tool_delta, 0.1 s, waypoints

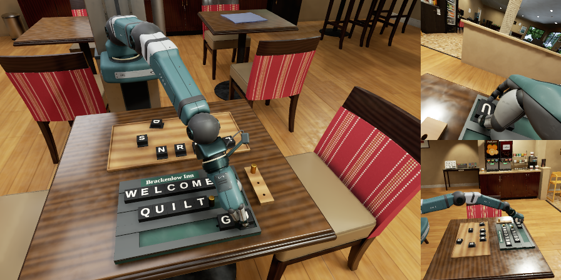R 88 534 375, 39 92 2, 6 0 -100, 21, tips 15 21 124, 16 71 126, 6 44 64. Camera 1328, 1 62 78, 100 -1 0

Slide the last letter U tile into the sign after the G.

R498501503500500500485t500507499i501493499m500500500
